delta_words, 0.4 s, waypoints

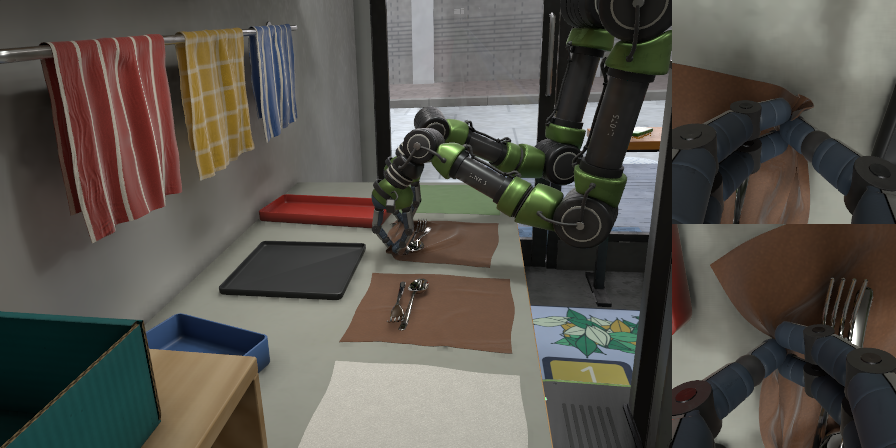R 138 472 1382, 0 100 0, 97 0 -24, 0, tips 0 -7 146, 12 3 147, -12 3 148. L 100 484 1224, 0 100 0, -97 0 23, 0, tips 0 6 146, 12 -5 146, -12 -4 147. Base. Camera 515, -2 33 94, 100 6 0

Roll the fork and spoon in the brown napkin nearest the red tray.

R right 20 up 15 near 5t500517491i500486493m500486493 L right 21 up 21 near 5t500485492i500509496m500513494 B500500500
